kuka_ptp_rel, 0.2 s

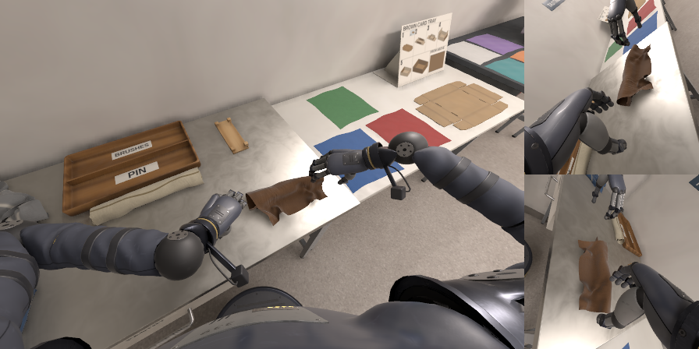R joints 9 68 -21 116 94 -53 -58, 435 -260 955, 23 7 -97, 22 97 12, 70, tips 15 4 124, 21 89 126, 4 89 125, -13 89 122, -28 91 108. L joints 53 37 -94 144 3 -87 60, 349 39 963, 28 6 -96, -76 63 -18, 70, tips 15 -4 124, 21 -89 126, 4 -89 125, -13 -90 122, -27 -88 110. Torso joints 769. Base. Head -9 54. Camera 122 -11 1470, 58 -9 -81, -15 -99 0

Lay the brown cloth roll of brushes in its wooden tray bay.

R: PTP_REL {A1 1.57, A2 -0.98, A3 -1.16, A4 0.55, A5 -2.71, A6 -0.33, A7 4.94}
R: GRIP(65.3)
R: SET_thumb({thumb_x -0.1, thumb_y 5.9, thumb_z 0.0})
R: SET_index({index_x 0.0, index_y -1.6, index_z 0.0})
R: SET_middle({middle_x -0.1, middle_y -1.0, middle_z 0.1})
R: SET_ring({ring_x 0.0, ring_y -1.2, ring_z 0.0})
R: SET_little({little_x 0.3, little_y -2.0, little_z 1.4})
L: PTP_REL {A1 0.34, A2 1.57, A3 0.42, A4 -0.29, A5 0.30, A6 1.82, A7 1.06}
L: GRIP(68.5)
L: SET_index({index_x 0.0, index_y 1.2, index_z 0.0})
L: SET_middle({middle_x 0.0, middle_y 1.2, middle_z 0.0})
L: SET_ring({ring_x 0.0, ring_y 1.2, ring_z 0.0})
L: SET_little({little_x 0.9, little_y 0.5, little_z 0.5})
